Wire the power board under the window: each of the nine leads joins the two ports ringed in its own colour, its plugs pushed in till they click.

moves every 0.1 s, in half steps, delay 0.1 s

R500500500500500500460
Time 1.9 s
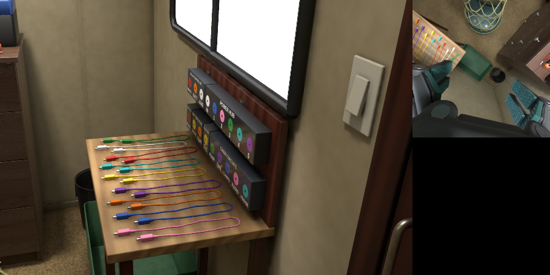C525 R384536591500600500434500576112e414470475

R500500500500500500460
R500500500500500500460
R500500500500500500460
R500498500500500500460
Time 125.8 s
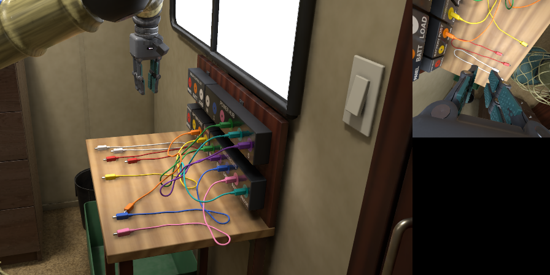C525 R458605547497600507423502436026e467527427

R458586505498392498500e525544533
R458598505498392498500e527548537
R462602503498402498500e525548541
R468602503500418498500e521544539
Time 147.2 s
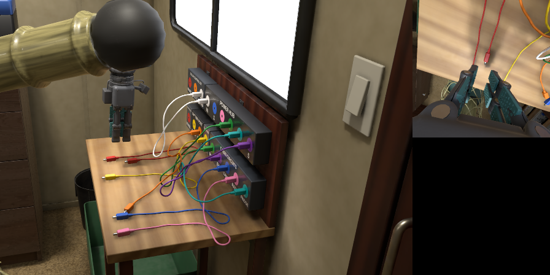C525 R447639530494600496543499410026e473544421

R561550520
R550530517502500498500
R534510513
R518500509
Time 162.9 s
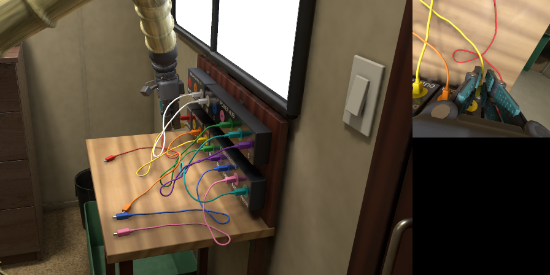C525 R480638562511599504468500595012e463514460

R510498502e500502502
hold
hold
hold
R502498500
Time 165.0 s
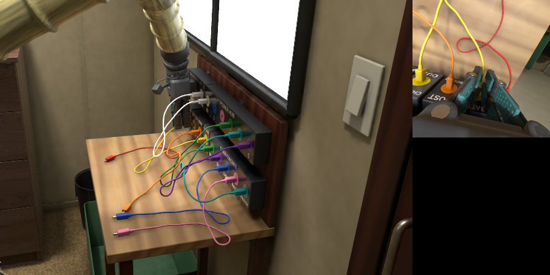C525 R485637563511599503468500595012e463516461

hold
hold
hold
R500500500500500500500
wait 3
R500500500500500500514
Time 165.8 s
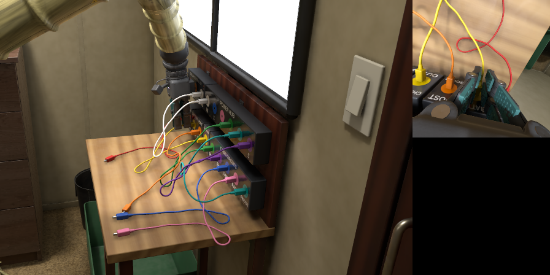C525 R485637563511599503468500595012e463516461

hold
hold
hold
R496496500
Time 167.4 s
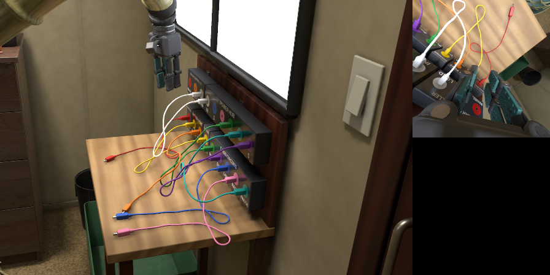C525 R475602556507599509415501553026e460512434

R486500428498398500500e517558408
R482502419498398500500e509558406
R483500415496398500500e505558410
R483500415496398500500e501558416
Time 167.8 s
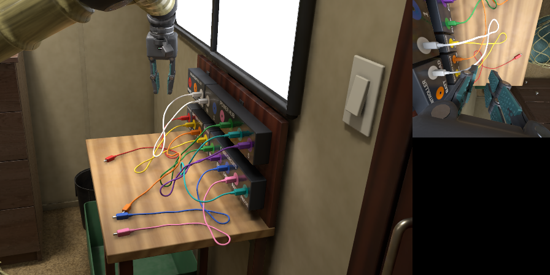C525 R472602540500599511402502481026e463524414

R483500415496398500500e496556418
R483502413496400500500e494556424
R483500413496398498500e490554426
R485502415496398498500e486550430
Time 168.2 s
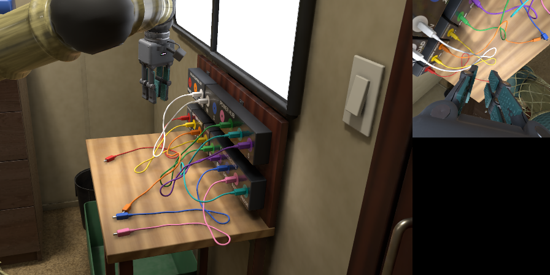C525 R468602521495600507441502419026e461537397

R483512415496398498500e484554431
R483524413496398500500e484564431
R485542416496400500500e482570433
R487564416498398498500e476576431
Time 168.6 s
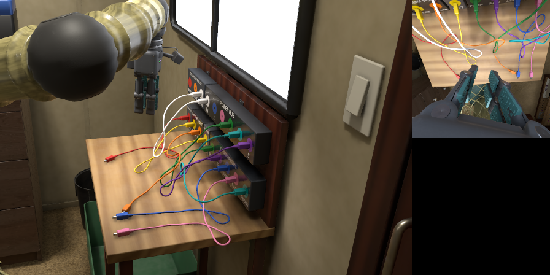C525 R465606503494600501513502401026e457551381

R485580416498400498500e472588431
R484586418498402498500
R484594423498408498500
R486596432498418498500
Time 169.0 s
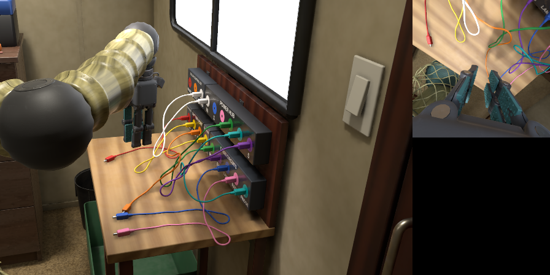C525 R462623485497600497576500435026e450570366

R490592446498434500500
R493582466500456500500
R497566482500476500500
R498542494
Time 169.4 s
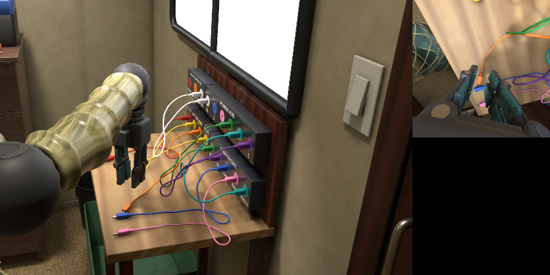C525 R460642475499600496596500472026e443582358

R498522500
hold
hold
hold
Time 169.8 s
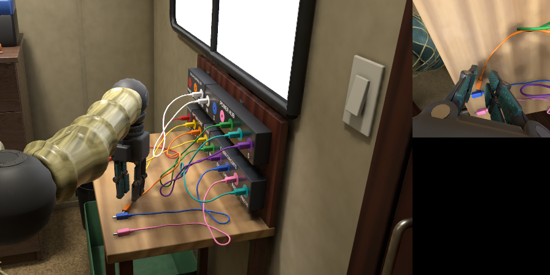C525 R460647474499600496596500474026e443582358

R502504502498500500495
R502512502498502500500
R502522500
R502528500500504500500
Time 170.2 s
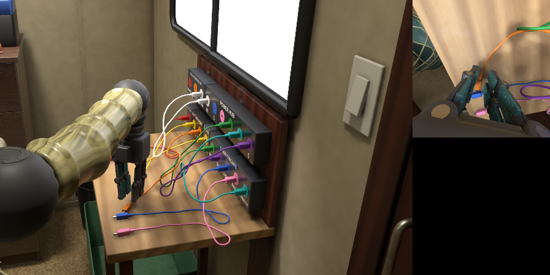C525 R461649475499600495596499473021e444581359

R502524500
R500516500
R498508500
hold
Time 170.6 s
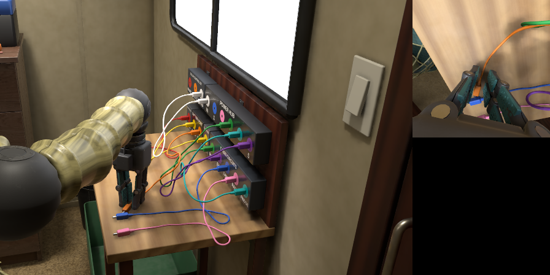C525 R461653474499600495596499471021e445581359

hold
R500498502500500500479
hold
hold
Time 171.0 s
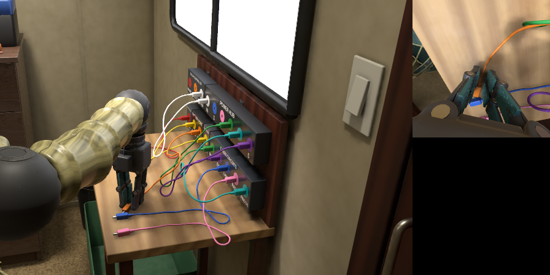C525 R461653475499600495596499471012e445581360

hold
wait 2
R500490500
R500474502
R500450510498510500500
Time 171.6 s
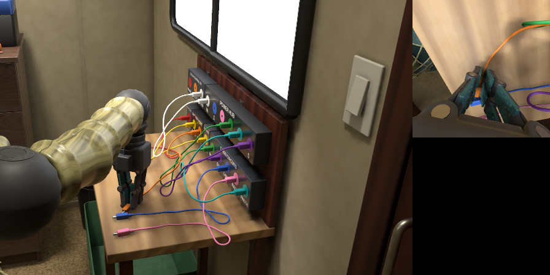C525 R461652474499600495596499471012e444581359

R499430518498526500500
R501412536500550500500
R503402550500570500500
R502400562498584500500
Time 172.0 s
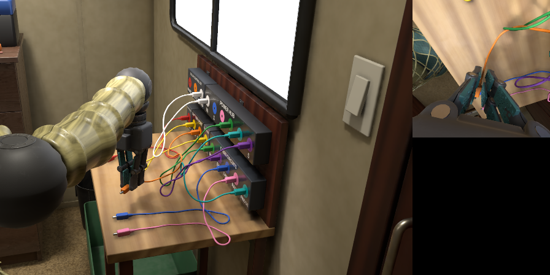C525 R461636480498600495585499447012e449572365

R502404568498592500500
R502408570500598500500e530424557
R504410570502600500500e524428557
R504420572502600500500e520428557
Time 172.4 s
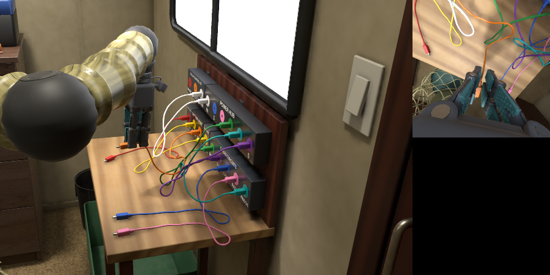C525 R462616494495600497532499405012e456555378

R504434572500600500500e516428557
R502454570500602500500e514438558
R504472570502602500500
R504488570502600500500
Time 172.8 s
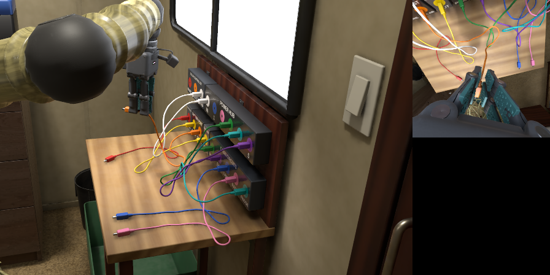C525 R463603509494600501459499409012e459541390

R504496570502602498500e508446558
R504500570500602498500e508450562
R504500570502602498500e506450566
R504502570502602498500e502446570
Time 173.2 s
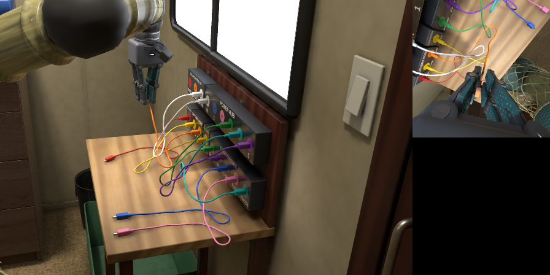C525 R464602524497600505408499461012e461529405

R504502570502600498500e498442574
R504500570502600498500e496442578
R506500570502602498500e492440584
R514504574502606498500e489442594
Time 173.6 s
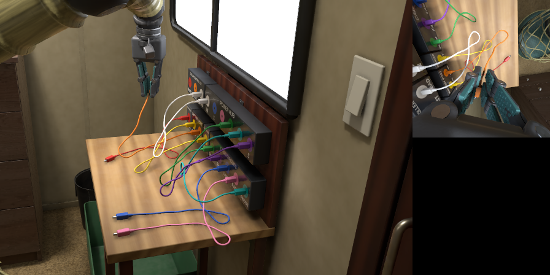C525 R465602539502600506406500534012e460516422

R526512577502602498500e489450602
R540520575500592498500e491464602
R552524566500574498500e495480592
R556522552502550498500e502496570
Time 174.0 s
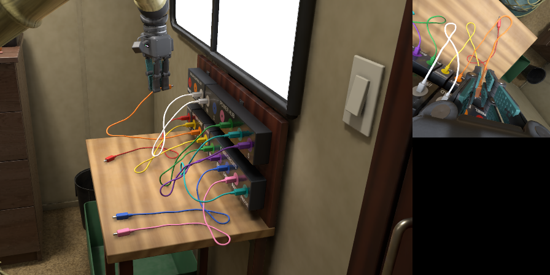C525 R471605555506600502451501587012e458508444

R551516536502528498500e507506544
R536508517
R520502507
hold
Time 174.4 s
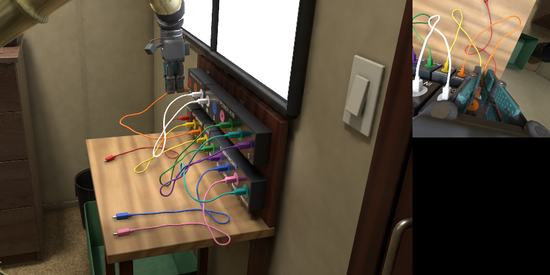C525 R481608562507600502468500595012e459509450

hold
hold
hold
hold
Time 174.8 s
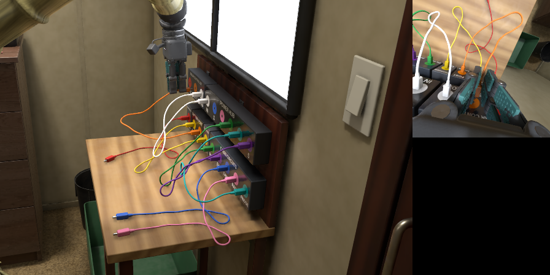C525 R481608562507600502468500595012e459509450

hold
R500500498
hold
hold
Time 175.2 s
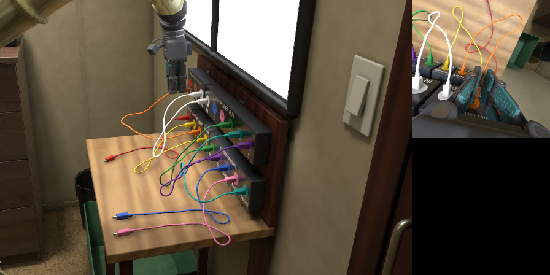C525 R481608562507600502468500595012e459509450

hold
hold
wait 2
R500496502500502500500
R502494502
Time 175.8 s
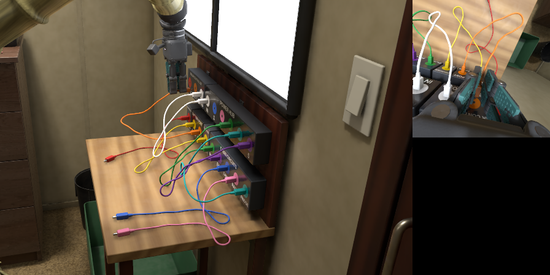C525 R482608562507600502468500595012e459509450

R504494500
R506496500
R508496502
R510498504
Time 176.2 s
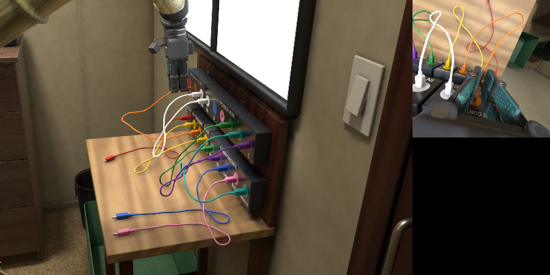C525 R483607562507600502468500595012e459509450

R510498504
R510500504502500498500
R512500504
R514500504
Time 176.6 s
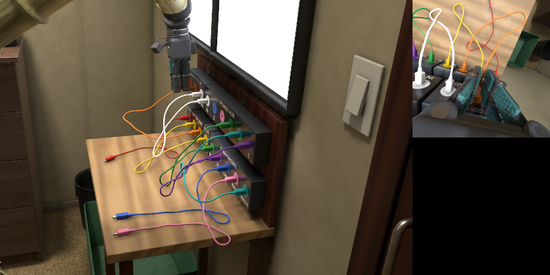C525 R484607562507600502468500595012e460510451

R516498506500500498500
R516500506
R518500507
R522500507
